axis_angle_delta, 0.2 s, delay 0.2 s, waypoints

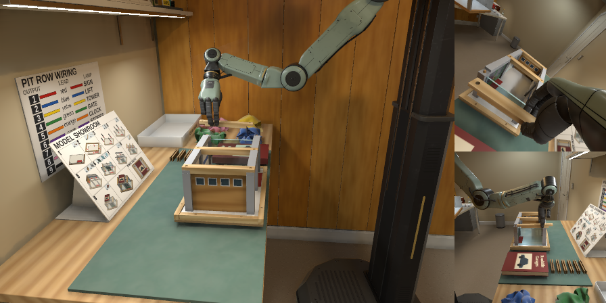R 656 -28 228, 0 1 -100, 9 100 1, 18, tips 20 36 149, 31 73 150, 9 73 150, -13 52 68. Base. Camera 511 1240 581, 7 -93 -36, -100 -7 -3

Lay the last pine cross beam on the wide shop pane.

position: -0.9 2.3 0.3; gripper: 0.3; thumb: 0.3 2.6 -0.9; index: -0.2 -1.2 -0.4; middle: -0.2 -1.1 -0.5; ring: 0.0 0.0 0.0
base: 0.0 0.0 0.0
